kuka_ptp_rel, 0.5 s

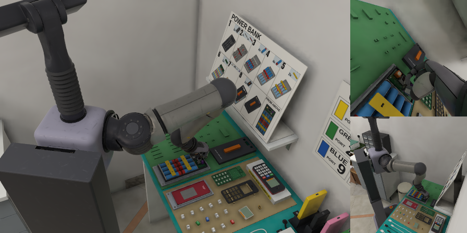R joints 117 55 3 127 27 63 -23, 339 -331 28, 1 0 -100, 53 -85 0, 0, tips 14 34 90, 16 41 91, 5 37 53, -9 36 47. Torso joints 843. Base. Camera -538 -363 1052, 73 11 -67, 15 -99 0

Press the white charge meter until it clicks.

PTP_REL {A1 7.03, A2 0.12, A3 -4.09, A4 2.60, A5 2.10, A6 -0.58, A7 -2.31}
GRIP(13.7)
SET_thumb({thumb_x -2.5, thumb_y -27.6, thumb_z 11.2})
SET_index({index_x -4.9, index_y 29.4, index_z 10.2})
SET_middle({middle_x 0.0, middle_y -0.6, middle_z 8.4})
SET_ring({ring_x 0.2, ring_y -1.7, ring_z 7.1})
